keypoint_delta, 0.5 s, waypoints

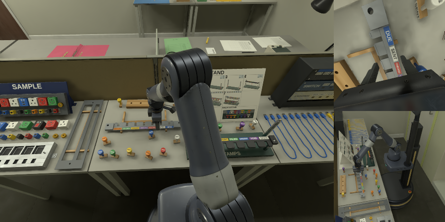R -50 680 484, 0 100 0, 4 0 -100, 64. Head -3 50. Camera 717, 0 77 64, 100 0 0

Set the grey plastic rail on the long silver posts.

R500518499500500501500500501 E499500
